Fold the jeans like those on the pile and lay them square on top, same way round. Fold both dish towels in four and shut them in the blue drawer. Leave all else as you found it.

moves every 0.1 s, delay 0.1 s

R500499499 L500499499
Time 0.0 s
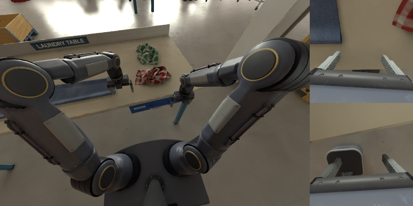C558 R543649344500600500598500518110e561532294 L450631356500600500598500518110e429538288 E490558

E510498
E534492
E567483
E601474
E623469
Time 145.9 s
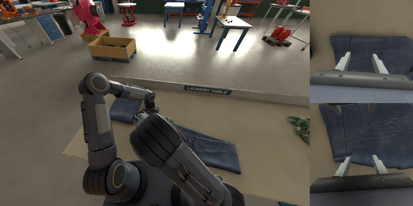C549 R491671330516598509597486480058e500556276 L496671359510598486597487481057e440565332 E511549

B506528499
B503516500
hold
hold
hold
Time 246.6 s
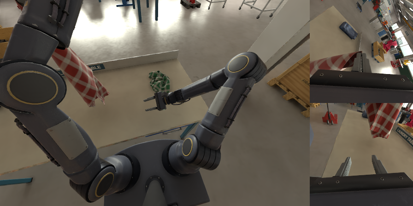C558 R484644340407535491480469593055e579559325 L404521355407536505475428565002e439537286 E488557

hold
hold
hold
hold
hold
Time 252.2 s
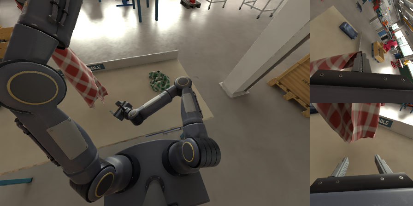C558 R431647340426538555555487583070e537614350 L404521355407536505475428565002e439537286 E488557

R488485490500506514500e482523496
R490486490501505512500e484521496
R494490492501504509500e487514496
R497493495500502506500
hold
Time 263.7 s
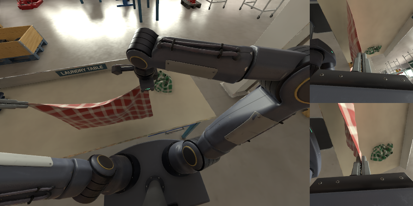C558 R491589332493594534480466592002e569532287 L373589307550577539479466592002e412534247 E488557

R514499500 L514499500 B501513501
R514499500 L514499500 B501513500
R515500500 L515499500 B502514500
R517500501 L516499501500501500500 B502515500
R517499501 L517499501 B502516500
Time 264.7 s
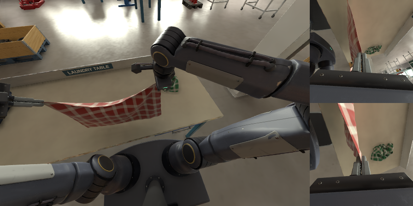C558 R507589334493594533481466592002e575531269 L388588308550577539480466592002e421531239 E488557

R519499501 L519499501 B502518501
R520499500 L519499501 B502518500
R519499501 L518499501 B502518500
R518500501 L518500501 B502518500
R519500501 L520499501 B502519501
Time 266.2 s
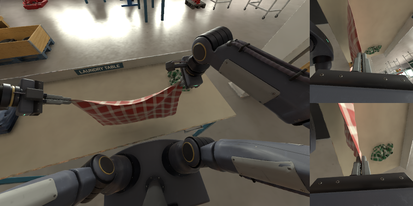C558 R533589336493594533481466592002e576534249 L414588311550577539480466592002e430531226 E488557

R512499500 L512500501 B501513500
R511499500 L511500500 B501512500
R510499500 L510499500 B501510500
R510500501 L510499501 B501509500
R510500501 L510499501 B501508500
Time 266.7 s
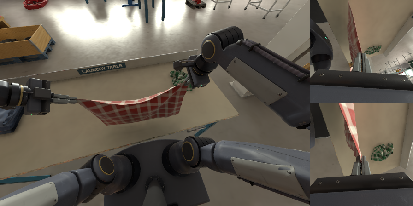C558 R538588337493594533481466592002e575534246 L420588312550577539480466592002e431531224 E488557

R508499500 L508499500 B501507500
R506499500 L506500500 B501506501
R505500500 L505500500 B500505501
R504500500 L504500500 B500504500
R503500500 L503499499 B500503499
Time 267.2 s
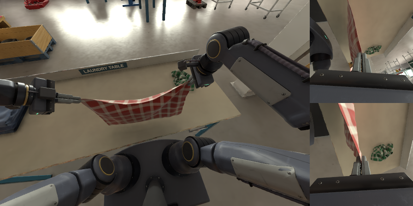C558 R541588337493594533480466592002e574534245 L423588312550577539480466592002e432531223 E488557

L502499499
R501500500
hold
hold
hold
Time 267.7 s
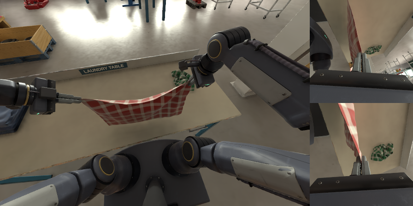C558 R542588337493594534481466592002e574534245 L423588312550577539480466592002e432531222 E488557

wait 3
R502507502498500500500 L497507501498500501500
R504515505496500499500 L494515503496499503500
R503523509495500499500 L493524507495499503500
R501527511496500499500 L494528510495499503500
R498531514497500499500 L495532514495499503500
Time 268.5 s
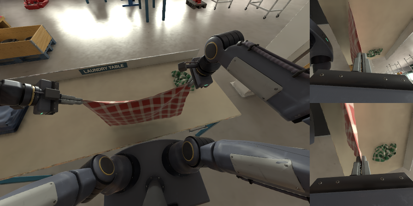C558 R542595340494596529480471594002e574532252 L421595314548580535480471594002e428531228 E488557

R497531516497501499500 L496530516496499502500
R496529518497501500500 L497529518497500502500
R496526519497500500500 L497526519497500502500
R496524521 L496524521497499501500
R496522523498500499500 L495522523497499501500
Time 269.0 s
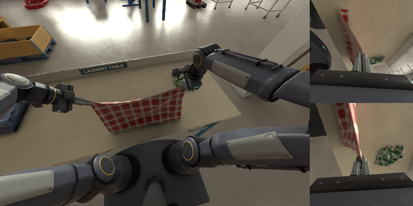C558 R541611349495597523480477595002e574531269 L419611324544584530481477595002e419531241 E488557

R495520525497500499500 L495520525498500501500
R495519527497500499500 L495519527498500501500
R495519527498500500500 L494519528497499501500
R495519527498500500500 L494518527497499501500
R495519527 L494518526498500501500
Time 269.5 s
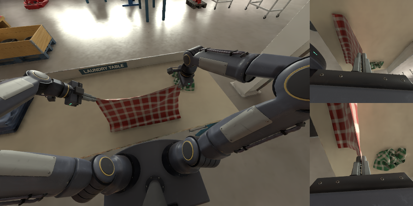C558 R538621363496598518480481596002e574534290 L416621337543587525480482596002e410536257 E488557

R494519527498500499500 L495519527498500501500
R494519527 L495520527
R495519526499500500500 L495519527499499501500
R495519526499500500500 L494518526499499501500
R495518527 L494518526498500501500
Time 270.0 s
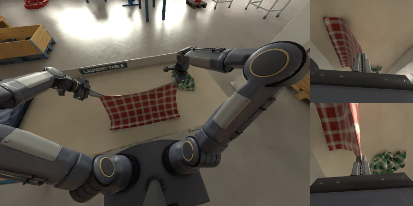C558 R535632377497599515480485597002e571541308 L413632352542588523480485597002e405543273 E488557

R494519527499500500500 L494519527498500501500
R495519526499500500500 L495520527
R495520526498500500500 L496520526499500501500
R495520526 L495520525498500501500
R495521525499500499500 L495520525
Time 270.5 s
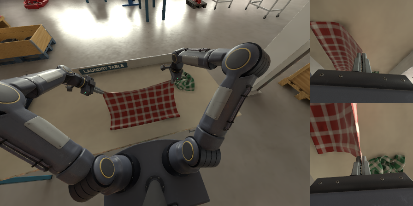C558 R532642391497599512479488597002e566551323 L410642366541589520480488597002e402554288 E488557

R496521525499500499500 L494521525499499501500
R495522525 L495522525499499501500
R495522525499500500500 L496522525499500501500
R495522524 L496522524499500502500
R495521523499500500500 L495522524499500502500
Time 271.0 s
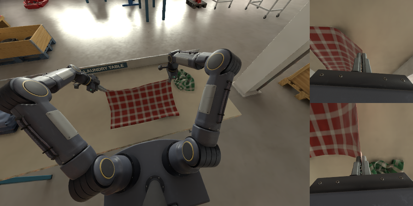C558 R529653405498600509479490597002e561564335 L407653379540590517480490597002e402567302 E488557

R496517518 L496517518
R498512512 L497512512
R499506506 L499505505500499500500
hold
hold
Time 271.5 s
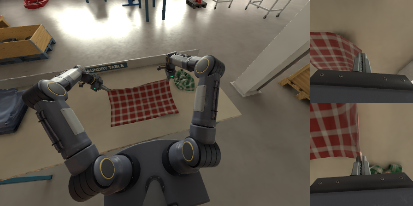C558 R528661412498600509479491597002e558571340 L406661386538591517479491597002e403575307 E488557

L500499499
hold
hold
hold
hold
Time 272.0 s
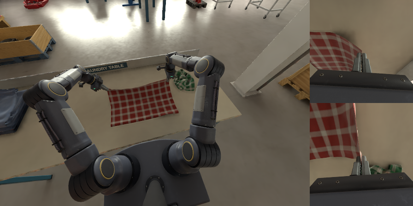C558 R527661412498600509479491597002e558571340 L405660386538591517479491597002e403575307 E488557

R500498499 L500499498
hold
hold
hold
hold
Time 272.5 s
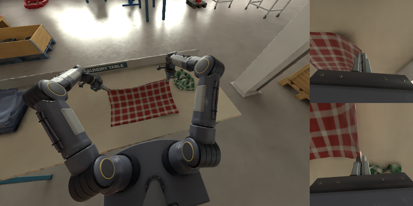C558 R527660412498600509479491597002e558571340 L405660386538591517479491597002e403575307 E488557

hold
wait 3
R501492499501500500500 L500491499501501500500
R501483499502500500500 L500482500503501500500
R501472500504501501500 L499472500505500500500
R502466500506501501500 L499466500506500500500
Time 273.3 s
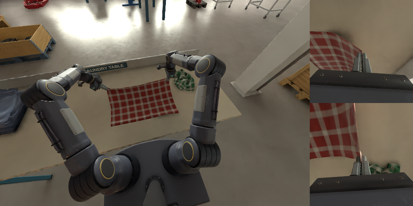C558 R528656412498599511479489597002e559567338 L405656386538590519480488597002e403571305 E488557

R502463501506500501500 L499463500506501499500
R502463501506500501500 L500462501507501499500
R501463501506500502500 L500463501507500499500
R500463500507500502500 L500463501507500500500
R500462501507500501500 L500462501507501501500e499487486
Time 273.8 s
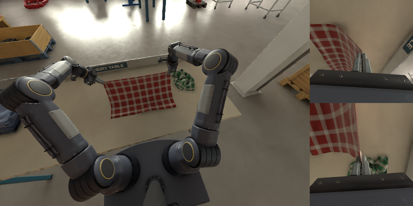C558 R528638413495597522480478595002e561557330 L405638387539587529480477595002e403561297 E488557

R500463501507500501500 L500462502507501501500
R500464502507500501500 L499464502507500501500
R500463503507500502500 L500463502507500501500
R500463503507500502500 L500463502507500502500
R500462503508500502500 L500463503508500502500
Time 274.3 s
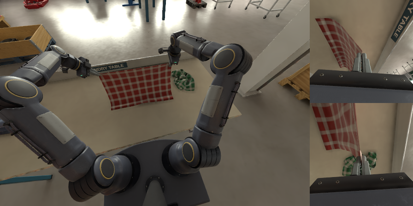C558 R528619415493594534481466592002e563550323 L404619389538584539481466592002e404554291 E488557

R499462503508500501500 L499462503508500501500
R499463503507500501500 L499462502507500501500
R500463503507500501500 L499462503507500501500
R501463503507500502500 L500463503507500501500
R500462503507500502500 L500462503507500502500
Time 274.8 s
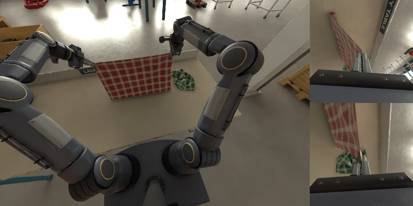C558 R527600416491589545482454587002e564545317 L404600391536579550482454587002e405549286 E488557

R499465503506500501500 L500464502506500502500
R499470502505500501500 L500470502505500501500
R500480501504500501500 L500480501503500500500
R501489500 L500489501502500500500
R501495500
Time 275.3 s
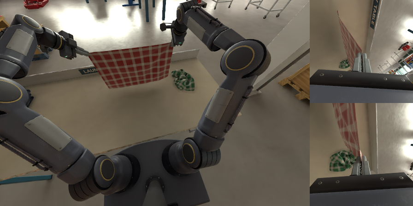C558 R527586418489584553483446582002e563543314 L404586392535575556483446583002e407548285 E488557

hold
hold
L500499498
hold
hold
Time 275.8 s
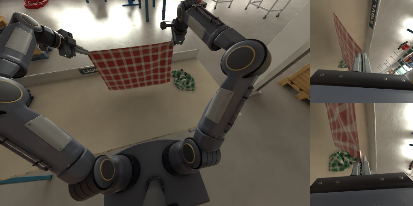C558 R527585418489584553483446582002e563543314 L404585392535575556483446582002e407548284 E488557

hold
hold
hold
hold
hold
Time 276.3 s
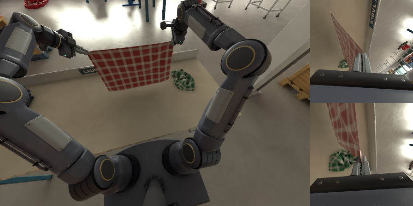C558 R527585418489584553483446582002e563543314 L404585392535575556483446582002e407548284 E488557

hold
hold
hold
hold
hold
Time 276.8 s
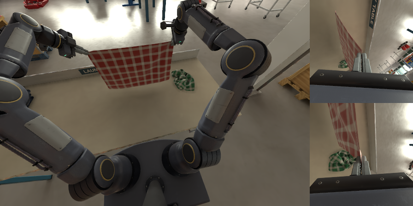C558 R527585418489584553483446582002e563543314 L404585392535575556483446582002e407548285 E488557

hold
hold
hold
hold
hold
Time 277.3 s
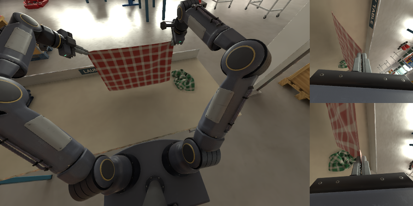C558 R527585418489584553483446582002e563543314 L404585392535575556483446582002e407548285 E488557

hold
hold
hold
hold
hold
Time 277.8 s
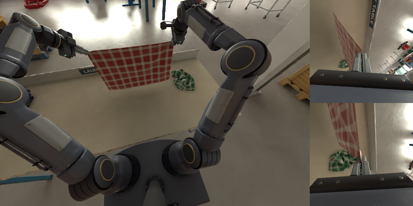C558 R527585418489584553483446582002e563543314 L404585392535575556483446582002e407548285 E488557

hold
hold
hold
hold
hold
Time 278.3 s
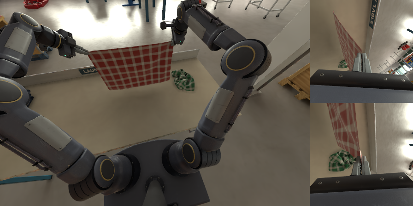C558 R527585418489584553483446582002e563543314 L404585392535575556483446582002e407548285 E488557

hold
hold
hold
hold
hold
hold
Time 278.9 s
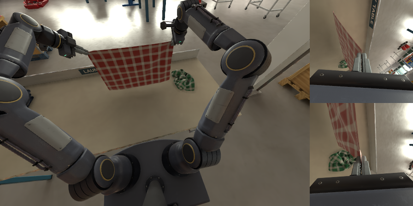C558 R527585418489584553483446582002e563543314 L404585392535575556483446582002e407548285 E488557

hold
R501505493499500500500 L501505493499499500500
R503511487497500499500e506499497 L503511487498499500500
R505516479495500499500 L504517479496500499500
R506520475494500499500 L505520474494500499500
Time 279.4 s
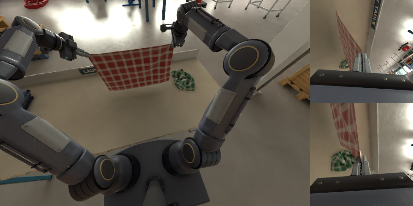C558 R528589414490586550482449584002e565543313 L404589388535577554482448584002e407546281 E488557

R506522472494500499500 L506522471494500498500
R506521470494500498500 L506521470494500499500
R506519470494500499500 L506519470494500499500
R507519469494500499500 L507519469494500499500
R507519469494500499500 L507519468494500499500
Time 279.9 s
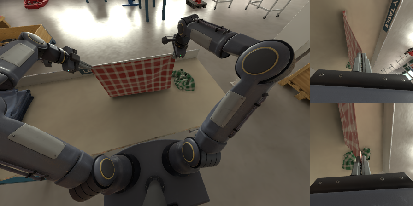C558 R531601400492591541481458589002e569539305 L407601374536581546481458589002e407541272 E488557

R507518468494500499500 L506518468494500499500
R506518469494500499500 L506517469494500499500
R507518469494500499500 L506517469494500499500
R507517468494500499500 L507518469494500499500
R507517468494500499500 L507517469494500499500
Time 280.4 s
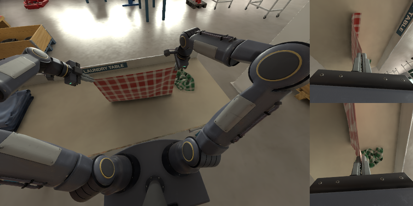C558 R534610384493595531481468593002e572536297 L411610358538584538480468593002e409538264 E488557

R506518468494500498500 L506518468494500499500
R506518468494500499500 L506517468494500499500
R506517468494500499500 L506518468495500499500
R507516469495500499500 L507517468495500499500
R507517469495500499500 L506517468495500499500
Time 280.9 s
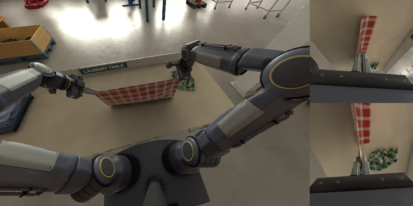C558 R537620368496597522480478595002e573534290 L414620342540587530479477595002e411535257 E488557

R507518469495500499500 L506517469494500499500
R506518469494500499500 L506518469494501499500
R506518469494500499500 L507518469494501499500
R507518468494500499500 L506518469495500499500
R507517469495500499500 L506518469495500499500
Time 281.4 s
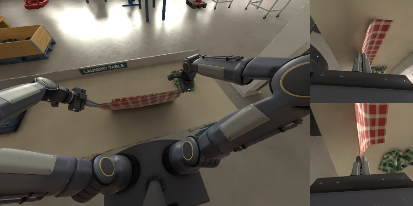C558 R541629353497599513480487597002e574533285 L417629327541589521479487597002e412534252 E488557

R506518470496500499500 L506518470495500499500
R506519470496500499500 L506519469496500499500
R507519470497500499500 L506519470497500499500
R506518470497500499500 L506519470497500500500
R506519469497500499500 L506519470496500500500
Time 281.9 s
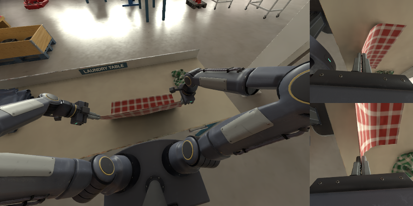C558 R544639338499600507480493598002e574532280 L420639312543589515479493598002e414533249 E488557

R506520470496500500500 L506519470496500499500
R506520470496500500500 L506520471497500499500
R506519472497500499500 L506519472497500500500
R505515477498500499500 L505515477497500500500
R504510484498500500500 L503510483
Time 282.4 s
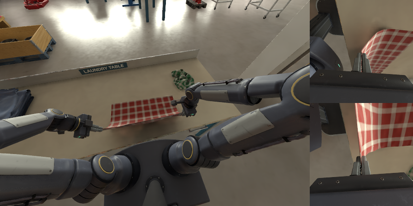C558 R547649324500600501480499598002e575532279 L423649298544589510479499598002e413533248 E488557

R502505491 L502505491
L501502496
hold
hold
hold
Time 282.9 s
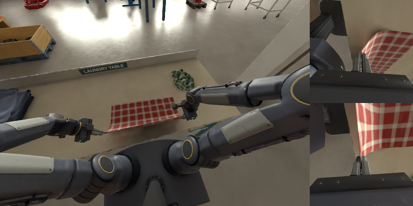C558 R547650322500600500480500598002e575532279 L424650296544589510479499598002e413534248 E488557

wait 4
R500500500 L500499501
R500500505499500499500 L499499506498500500500
R499500511497500499500 L498498512497500500500
R498500518496500499500 L497498519496501500500
R497501522495500499500 L496498524495501500500
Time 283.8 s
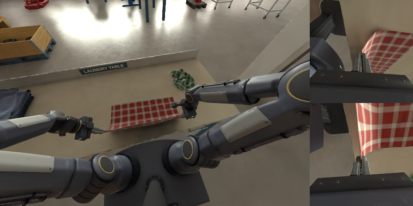C558 R547651325501600497480503598002e575533285 L423650299544589507479502598002e411535252 E488557

R497501523494500499500 L496499527494500499500
R497501523494500499500 L496500527494500499500e487511525
R497503522494500499500 L497502526493500500500e487512526
R496505522494500499500 L497503525493500500500
R496507521493500499500 L497505525493500500500
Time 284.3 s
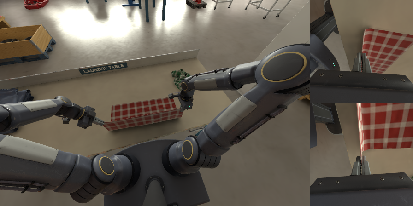C558 R545652337503599487480514597002e574538301 L421650313545589497480514597002e405540265 E488557

R497508521493500498500 L496507526493500499500
R497509521493500498500 L496508525493500499500
R496509521493500498500 L496508525492500499500
R496510521492500499500 L497509524493500500500
R497510521492500499500 L497510524493500500500
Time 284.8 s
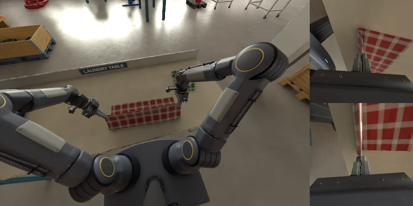C558 R543656348506596474480527594002e571547317 L419654326546587484480527594002e402549282 E488557

R497512520493500499500e495526530 L496512523493500500500
R497512519493500498500 L496513523493500499500
R497514519493500498500 L496514522493500499500
R496514520493500498500 L497514522493501499500
R496515519493500499500 L497515522493501500500
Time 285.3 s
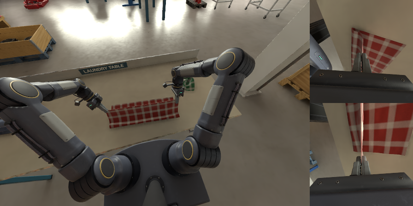C558 R541663359508592461481540590002e567561331 L417661339547584473481539590002e402562297 E488557

R497515518493500499500 L497516521494500500500
R497515517493500499500 L497516520494500499500
R496516516493500498500 L497517519494500499500
R496516516493500498500 L497518519495500500500
R497517516494500498500 L497519518495501500500
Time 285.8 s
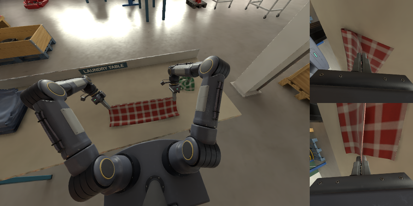C558 R539671368511585449483552584002e560576342 L415670350548580463482550585002e403579310 E488557

R497517516494500499500 L497520518495501500500
R497518514494499499500 L497520517495500500500
R498515511495500499500 L498517513496500500500
R499510507496500499500 L499512508497500500500
R500504503
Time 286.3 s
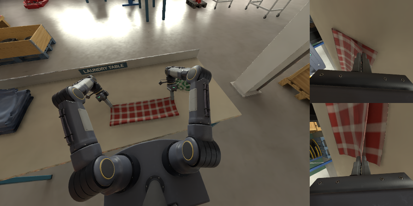C558 R537679376512579441484561578002e554592348 L414679358548576456483557581002e407598318 E488557

L500501500
L500499499500500500500
hold
hold
R500500501 L500499500
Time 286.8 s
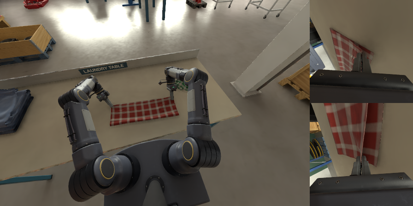C558 R537680377513579440484562577002e553593349 L413680359548576456483557580002e407599318 E488557

R500499502500500500522 L500499501500500500522
R500499501
R500499500
hold
hold
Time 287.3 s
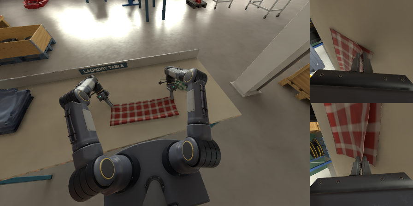C558 R537680377513579440484562577018e552594349 L413680360548576456483558580021e407600319 E488557

hold
R500499500 L500499500
R499495506 L497496504
R497491513 L494492509
R496489517 L492490512
